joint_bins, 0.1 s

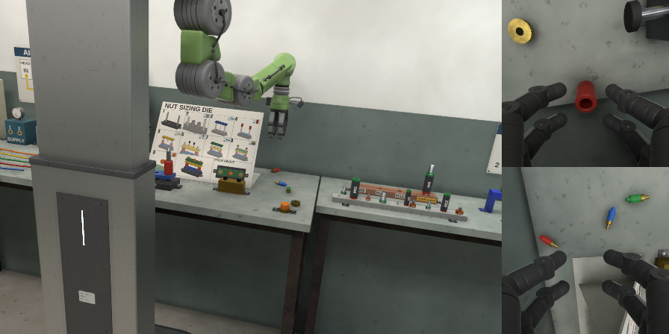R joints 20 0 65 45 125 142 -73, 521 -360 186, 0 0 -100, -100 4 0, 38, tips 19 -27 146, 18 27 147, -18 26 146, -18 -26 147. L joints 9 24 19 57 142 118 29, 608 274 83, 6 -1 -100, 21 98 0, 40, tips 18 28 146, 18 -28 147, -18 -28 147, -18 28 147. Torso joints 788. Base. Camera -940 -556 499, 94 19 -30, 22 -97 7

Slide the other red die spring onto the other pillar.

128 128 128 128 128 128 128 75 128 128 128 128 128 128 128 128 128 128 128 128 128 128 128 128 128 128 128 80 128 128 128 128 128 128 128 128 128 128 128 128 128 128 128 128
